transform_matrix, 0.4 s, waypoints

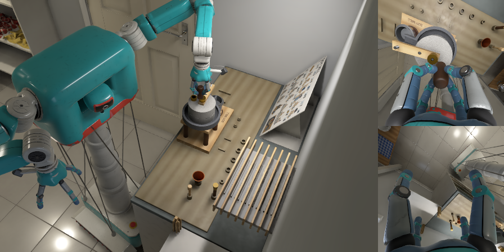R 328 -360 372, 0 0 -100, 0 100 0, 126, tips 0 -73 123, 72 0 123, 0 72 123, -72 0 123. L 383 291 331, 0 0 -100, 97 -24 0, 23, tips 0 18 123, 18 0 122, 0 -19 123, -18 0 123. Base. Camera 952 -543 1279, -39 52 -76, 79 61 1
right matrix: -1.000 -0.001 -0.005 0.328 -0.001 1.000 0.002 -0.360 0.005 0.002 -1.000 0.372; gripper: 0.126; thumb: 0.000 -0.073 0.123; index: 0.072 0.000 0.123; middle: 0.000 0.072 0.123; ring: -0.072 0.000 0.123
left matrix: 0.244 0.970 0.004 0.383 0.970 -0.244 0.001 0.291 0.002 0.003 -1.000 0.331; gripper: 0.023; thumb: 0.000 0.018 0.123; index: 0.018 0.000 0.122; middle: 0.000 -0.019 0.123; ring: -0.018 0.000 0.123
base: 0.000 0.000 0.000

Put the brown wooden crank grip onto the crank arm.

left matrix: -0.077 0.997 0.003 0.362 0.997 0.077 0.000 0.380 -0.001 0.003 -1.000 0.357; gripper: 0.008; thumb: 0.000 0.006 0.117; index: 0.002 0.000 0.114; middle: -0.001 -0.002 0.115; ring: 0.000 0.000 0.114
